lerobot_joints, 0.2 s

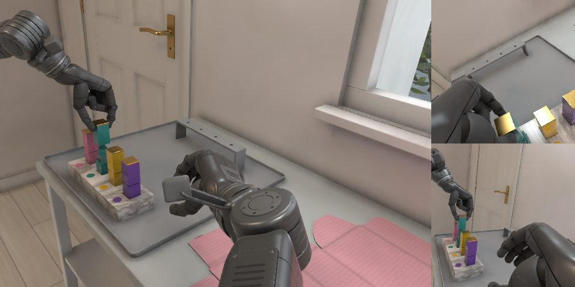R joints 57 78 -54 114 148 -38 -40, 431 -184 158, -9 71 -70, 66 57 50, 36, tips 15 21 124, 21 72 125, 4 72 125, -12 73 122, -28 75 109. L joints 88 55 -67 130 62 -80 76, 459 136 154, -1 -25 -97, -100 4 0, 11, tips 15 -29 124, 15 -64 125, 6 -45 63, -10 -43 56, -22 -42 51. Torso joints 184. Base. Camera 149 -551 472, 62 65 -44, 74 -68 5
{"right_j1.pos": 57.1, "right_j2.pos": 77.8, "right_j3.pos": -53.8, "right_j4.pos": 114.3, "right_j5.pos": 147.5, "right_j6.pos": -38.3, "right_j7.pos": -40.5, "right_grip.pos": 38, "right_thumb_x.pos": 15.0, "right_thumb_y.pos": 20.9, "right_thumb_z.pos": 124.5, "right_index_x.pos": 21.0, "right_index_y.pos": 72.4, "right_index_z.pos": 125.4, "right_middle_x.pos": 4.1, "right_middle_y.pos": 72.3, "right_middle_z.pos": 125.4, "right_ring_x.pos": -12.4, "right_ring_y.pos": 73.0, "right_ring_z.pos": 121.7, "right_little_x.pos": -27.6, "right_little_y.pos": 74.8, "right_little_z.pos": 109.4, "left_j1.pos": 87.9, "left_j2.pos": 54.7, "left_j3.pos": -67.4, "left_j4.pos": 129.9, "left_j5.pos": 62.4, "left_j6.pos": -80.2, "left_j7.pos": 75.7, "left_grip.pos": 12, "left_thumb_x.pos": 15.4, "left_thumb_y.pos": -28.6, "left_thumb_z.pos": 123.8, "left_index_x.pos": 15.0, "left_index_y.pos": -64.3, "left_index_z.pos": 124.8, "left_middle_x.pos": 6.1, "left_middle_y.pos": -45.0, "left_middle_z.pos": 62.9, "left_ring_x.pos": -10.1, "left_ring_y.pos": -43.2, "left_ring_z.pos": 55.6, "left_little_x.pos": -21.8, "left_little_y.pos": -41.7, "left_little_z.pos": 51.1, "t1.pos": 184.4, "forward.pos": 0.0, "left.pos": 0.0, "turn_left.pos": 0.0}

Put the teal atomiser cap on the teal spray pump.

{"right_j1.pos": 57.1, "right_j2.pos": 77.8, "right_j3.pos": -53.8, "right_j4.pos": 114.3, "right_j5.pos": 147.5, "right_j6.pos": -38.3, "right_j7.pos": -40.5, "right_grip.pos": 38, "right_thumb_x.pos": 15.1, "right_thumb_y.pos": 20.5, "right_thumb_z.pos": 124.5, "right_index_x.pos": 20.9, "right_index_y.pos": 71.9, "right_index_z.pos": 125.7, "right_middle_x.pos": 4.1, "right_middle_y.pos": 72.3, "right_middle_z.pos": 125.4, "right_ring_x.pos": -12.5, "right_ring_y.pos": 72.9, "right_ring_z.pos": 121.8, "right_little_x.pos": -27.5, "right_little_y.pos": 75.1, "right_little_z.pos": 109.4, "left_j1.pos": 86.5, "left_j2.pos": 54.9, "left_j3.pos": -68.1, "left_j4.pos": 130.3, "left_j5.pos": 60.5, "left_j6.pos": -79.3, "left_j7.pos": 76.1, "left_grip.pos": 0, "left_thumb_x.pos": 17.4, "left_thumb_y.pos": -52.2, "left_thumb_z.pos": 115.2, "left_index_x.pos": 19.0, "left_index_y.pos": -41.9, "left_index_z.pos": 116.0, "left_middle_x.pos": 6.0, "left_middle_y.pos": -45.1, "left_middle_z.pos": 63.0, "left_ring_x.pos": -10.2, "left_ring_y.pos": -43.5, "left_ring_z.pos": 55.3, "left_little_x.pos": -21.4, "left_little_y.pos": -41.7, "left_little_z.pos": 51.1, "t1.pos": 184.4, "forward.pos": 0.0, "left.pos": 0.0, "turn_left.pos": 0.0}
